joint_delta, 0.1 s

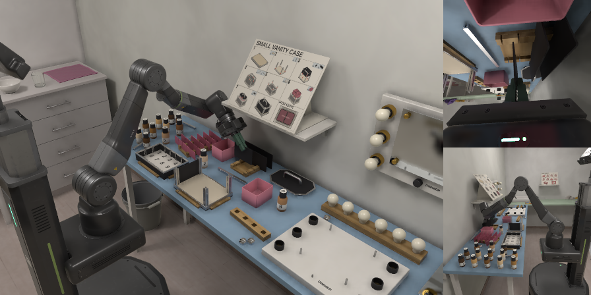R joints -2 45 75 -49 73 116, 636 -180 105, -4 -73 -68, 100 -5 0, 2. Torso joints 245. Base. Camera -386 -1127 908, 60 63 -50, 73 -69 0

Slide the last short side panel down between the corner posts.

R479465528509520507498 B500500500
